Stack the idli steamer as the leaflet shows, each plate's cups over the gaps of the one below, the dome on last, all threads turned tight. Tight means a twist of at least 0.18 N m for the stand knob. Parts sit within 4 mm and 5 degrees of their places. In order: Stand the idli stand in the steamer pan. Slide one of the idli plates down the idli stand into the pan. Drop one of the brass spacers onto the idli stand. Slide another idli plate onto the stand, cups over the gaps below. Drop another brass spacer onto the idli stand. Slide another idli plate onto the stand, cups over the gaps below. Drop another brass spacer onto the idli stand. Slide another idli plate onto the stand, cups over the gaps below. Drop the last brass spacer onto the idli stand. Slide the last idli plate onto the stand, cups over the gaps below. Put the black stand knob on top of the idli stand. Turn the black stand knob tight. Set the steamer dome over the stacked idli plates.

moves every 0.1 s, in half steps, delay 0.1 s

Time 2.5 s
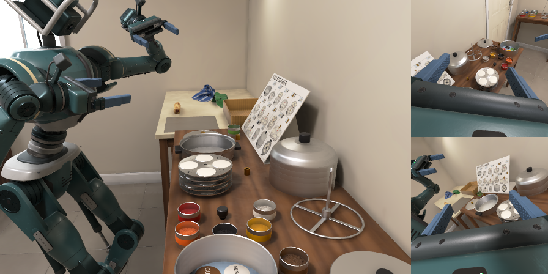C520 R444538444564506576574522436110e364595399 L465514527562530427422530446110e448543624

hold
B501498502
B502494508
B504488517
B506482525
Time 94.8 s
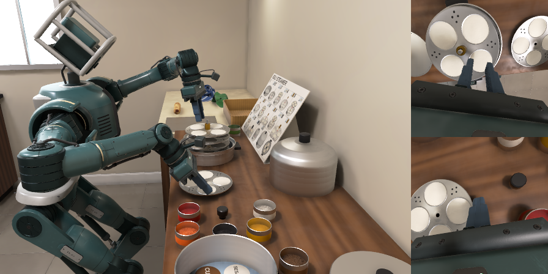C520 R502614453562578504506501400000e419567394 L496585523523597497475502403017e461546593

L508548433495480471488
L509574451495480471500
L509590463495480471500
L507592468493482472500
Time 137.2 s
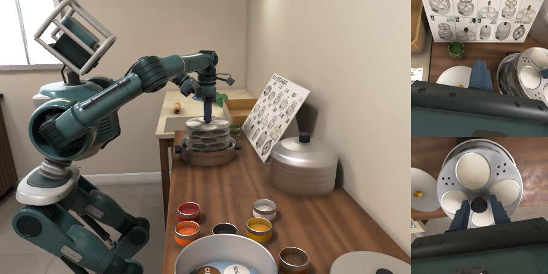C520 R501586538499600501532502405039e463535473 L504583584575565486481500402000e420561652

R498502501500398500500
R498502501500400500500
R500500500502400499500e505510497
R500500500501398502500
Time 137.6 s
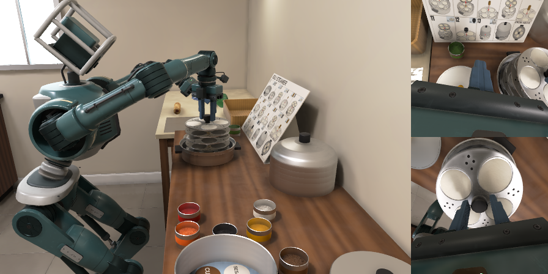C520 R501586538499600501589501455039e465538472 L504583584575565486481500402000e420561652

R500500500501400502500
R501500502500400500500
R500500500500398500500
R498502501501400502500
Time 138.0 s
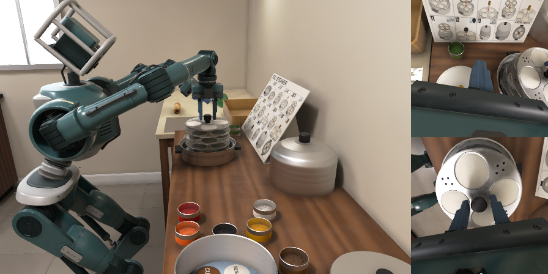C520 R501586538499600501595500530039e466542472 L504583584575565486481500402000e420561652

R500500500501400502500
R500500500502398499500
R500500500502400499500e503506498
R500500500500400500500
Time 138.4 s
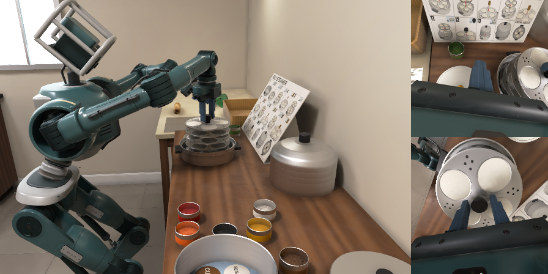C520 R501586538499600502548499588039e468545472 L504583584575565486481500402000e420561652

R500500500500400500500
R498502501500406500500
R500500500500442500500
hold
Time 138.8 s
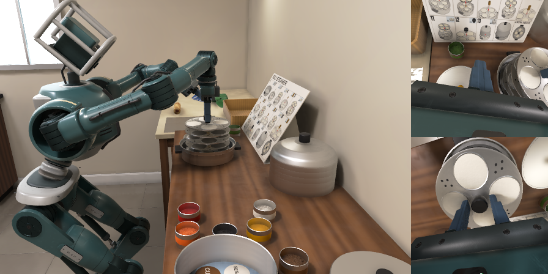C520 R501586538499600502487498599039e468547472 L504583584575565486481500402000e420561652

hold
R500502500500500500500
R500500500500500500479
R500500500
hold
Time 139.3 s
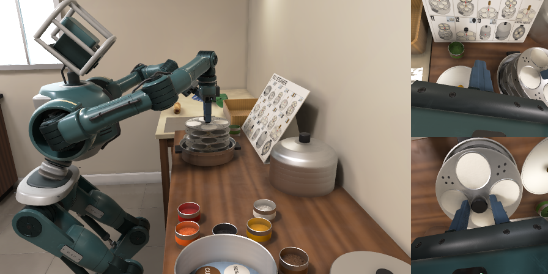C520 R501586538499600502485498599032e468547472 L504583584575565486481500402000e420561652

hold
hold
hold
R500502500500522500500
R500502500500564500500
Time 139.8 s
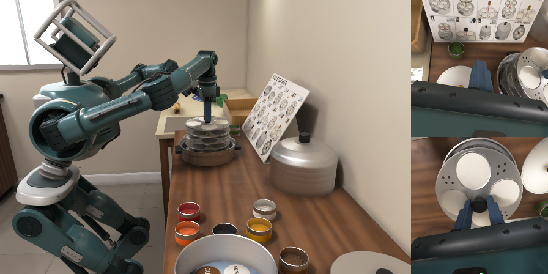C520 R501586538499600502488498599028e468547472 L504583584575565486481500402000e420561652

R500502500500592500500
R500504500498598501500e494484501
R500504500498600501500
R500506500498602501500
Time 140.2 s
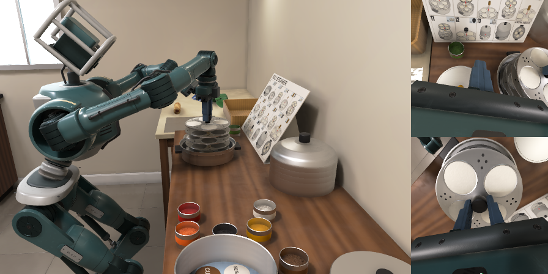C520 R501586538499600502553499585028e467544472 L503583584575565486481500402000e420561652

R500506500498600501500
R500506500498600501500
R500508500498600501500
R500508500498602501500
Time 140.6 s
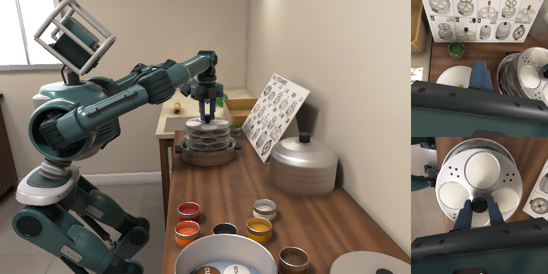C520 R501586538499600502597500524028e466541472 L503583584575565486481500402000e420561652

R502508499498600501500
R502506499498600501500e491482505
R502506499498600501500
R502506499498602501500
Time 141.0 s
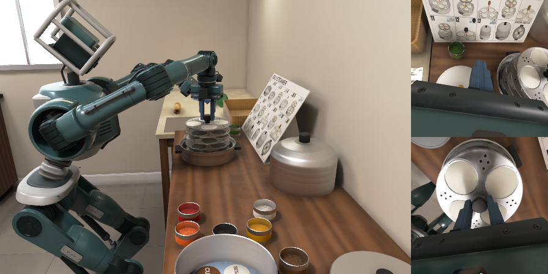C520 R501586538500600502587501451028e464538472 L503583584575565486481500402000e420561652

R501506497498600501500
R501506497498600501500
R501506497498600501500
R502506499499602503500
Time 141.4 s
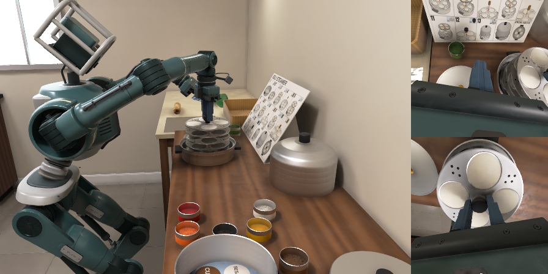C520 R501586538500600502529502404028e463535473 L503583584575565486481500402000e420561652

R502506499499602503500e487482510
R502506499498602501500
R501506497498602501500
R501506497498600501500
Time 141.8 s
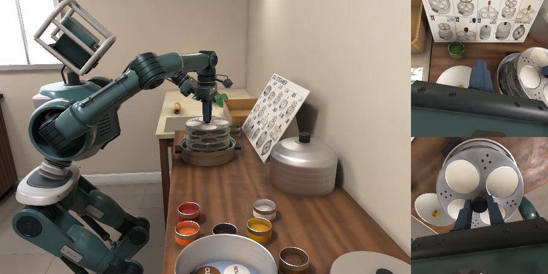C520 R500586539499600502453501412028e460531475 L503583584575565486481500402000e420561652

R501506497498578501500
R502504499498538501500
hold
hold
